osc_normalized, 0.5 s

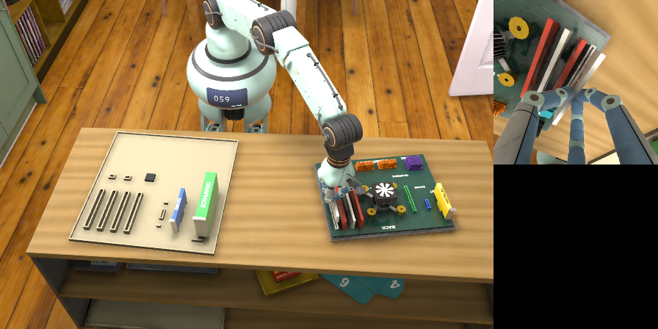R 593 353 83, 0 -1 -100, 16 -99 0, 1, tips 0 -11 145, 4 5 145, -6 6 143. Base. Camera 1472 231 1176, -67 -9 -74, -8 100 -4

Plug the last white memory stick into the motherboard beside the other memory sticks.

[0.003, 0.011, -0.069, -0.010, -0.013, 0.018, 0.22, 0.000, 0.000, 0.000, 0.000, 0.000, 0.000, 0.000, 0.000, 0.000, 0.000, 0.000, 0.000]
